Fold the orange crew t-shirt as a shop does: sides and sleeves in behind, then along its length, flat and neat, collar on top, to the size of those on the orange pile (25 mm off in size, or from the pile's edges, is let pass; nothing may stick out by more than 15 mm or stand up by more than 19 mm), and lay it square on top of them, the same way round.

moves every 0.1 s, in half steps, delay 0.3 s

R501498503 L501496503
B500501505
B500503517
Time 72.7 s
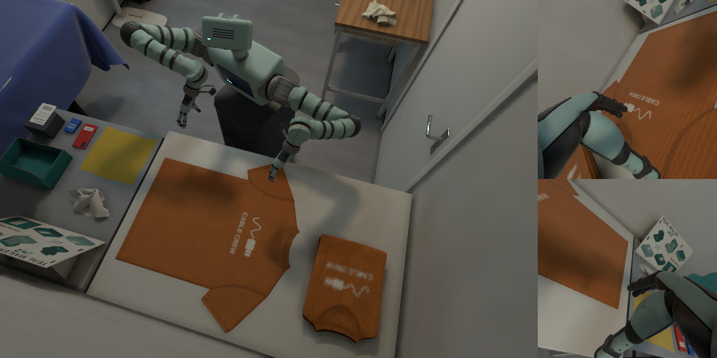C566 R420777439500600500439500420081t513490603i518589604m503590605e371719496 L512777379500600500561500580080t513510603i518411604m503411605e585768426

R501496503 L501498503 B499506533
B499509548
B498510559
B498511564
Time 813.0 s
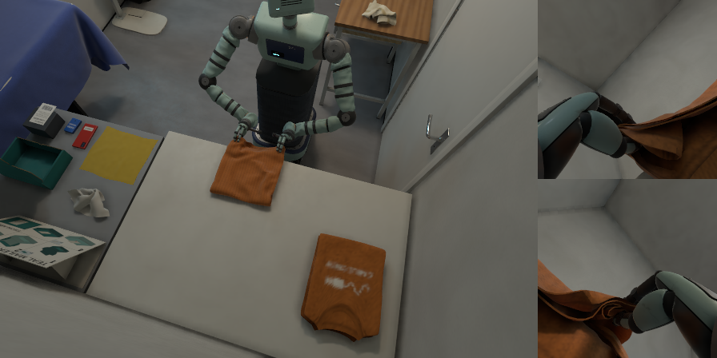C566 R465822440469507405497400494000t513530605i517543606m502542605e424813524 L514823427469507405502600507007t513472605i518450605m504454606e596812470

Lt500497499i500506500
Li500506499m500503498
Li500507498
L500496500t501489497i499505498m500505497
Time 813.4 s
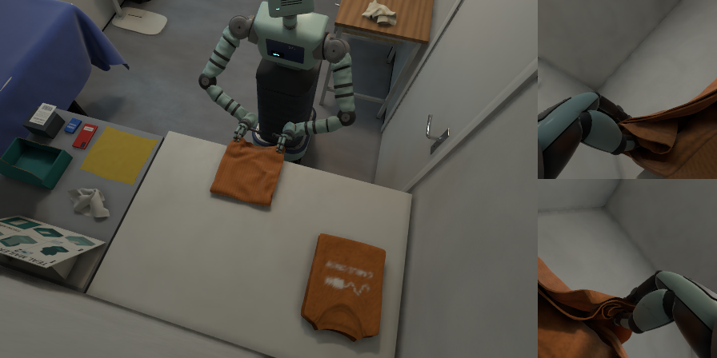C566 R465822440469507405497400494000t513530605i517543606m502542605e424813524 L514823427469507405502600507004t513471605i518453606m503457607e596812470

Lt502480494i498510496m501508496
Lt503472489i498515493m501511495
Lt503471487i498517492m501512494
hold
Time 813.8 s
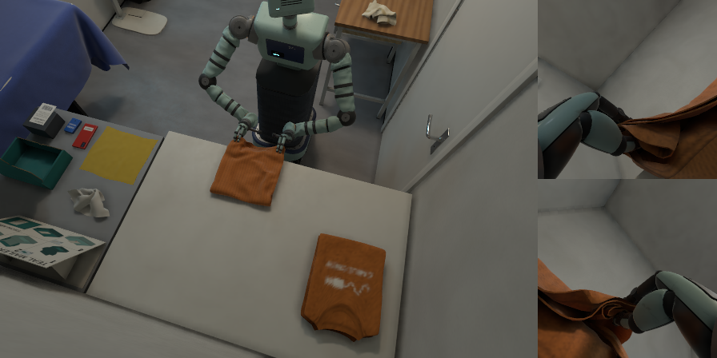C566 R465822440469507405497400494000t513530605i517543606m502542605e424813524 L514823427469507405502600507003t512473605i518457606m503458606e596812470

hold
hold
R499494502 Li497516492
R499488502503500499500 L500488500501500498500
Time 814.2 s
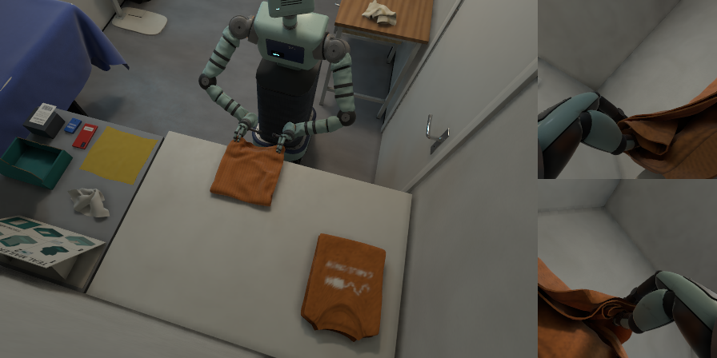C566 R465822440469507405497400494000t513530605i517543606m502542605e424813524 L514823427469507405502600507001t513471605i519457606m505458607e596812470

R499484502505498499500 L500480500504500498500
R498480503507498500500 L503476499506500497500
R498480503507500500500 L504476498506500497500e505480487
R497478501505500499500 L501476498505500499500e503480488
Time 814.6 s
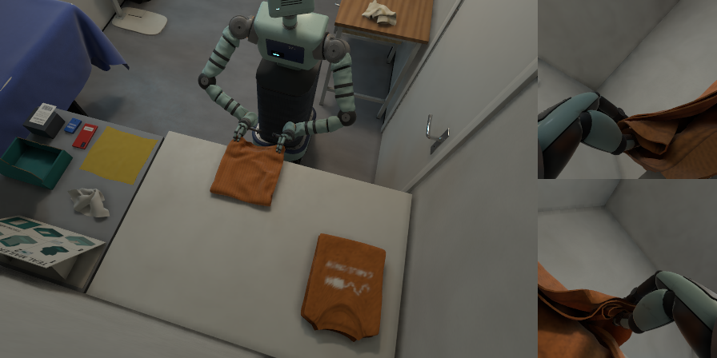C566 R465821440469508405497400493000t513530605i517543606m502542605e424812524 L514823427469508405502600507001t513471605i519458606m505458607e597812470

R496476500505500499500 L500474496505500499500
R497476501505500499500e488482493 L501474494505500499500
R497478501505500499500e488482493 L500474496505500499500
R496476500506500497500e489482496 L500472496506500497500
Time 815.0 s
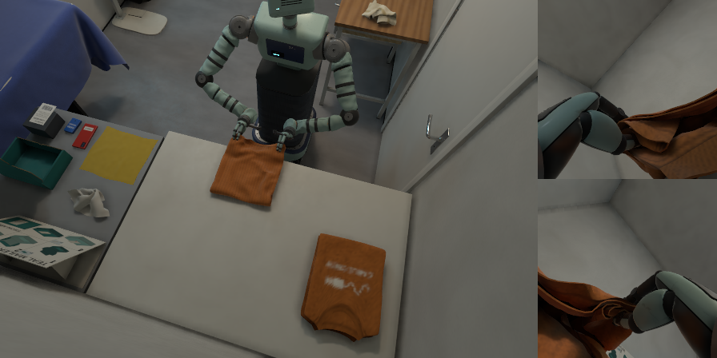C566 R465818440469513406496401487000t513530605i517543606m502542605e421809524 L515818426469513406504599512001t513471605i519458606m505458607e598808467

R497472498509500496500 L500472496509500496500
R497472498509502496500 L501472494508500498500
R497474498508500498500 L500474496508500498500
R498484499 L501484498
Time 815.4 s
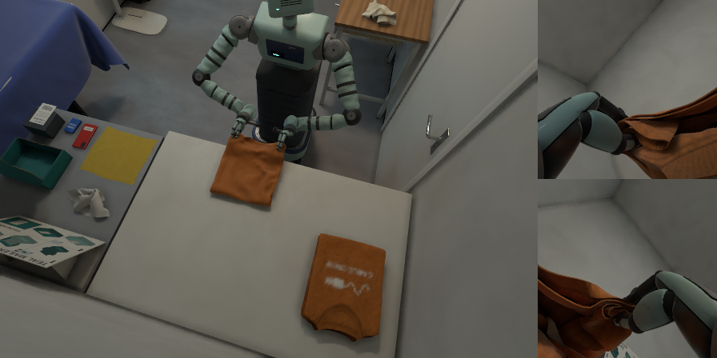C566 R464813440470519406494402482000t513530605i517543606m502542605e418805523 L514813425469518407506598517001t513471605i519458606m505458607e600804465

R499492502
hold
hold
hold
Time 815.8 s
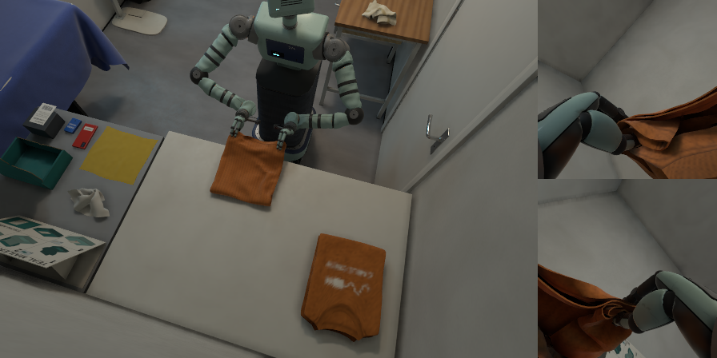C566 R463809439470525408493403476000t513530605i517543606m502542605e416802523 L514809423470524408508597523001t513471605i519458605m505458607e602801464

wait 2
L495494497t503472488i497515493m499511494
L491492492503500499500t502481493i498507496m499505496
L491490492t500497498i499492500m499492498
L491490495504500500500t500508499i500485500m501487499
L493488496t500511500i500485500m500485499
L495488497t500512500i500489499m500488499
